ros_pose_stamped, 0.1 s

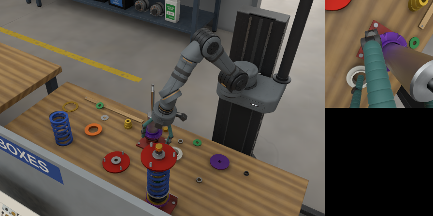R 481 -234 79, -7 -23 -97, -30 -92 24, 116. Base. Camera 1413 295 1159, -67 -36 -65, -49 87 2
pose: {position: {x: 0.4814, y: -0.2336, z: 0.0786}, orientation: {x: 0.980, y: -0.156, z: -0.016, w: 0.120}}
gripper: {position: 0.1158}
base: {forward: 0.0000, left: 0.0000, turn_left: 0.000}

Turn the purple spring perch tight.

pose: {position: {x: 0.4771, y: -0.2327, z: 0.0778}, orientation: {x: 0.989, y: -0.082, z: -0.006, w: 0.121}}
gripper: {position: 0.1043}
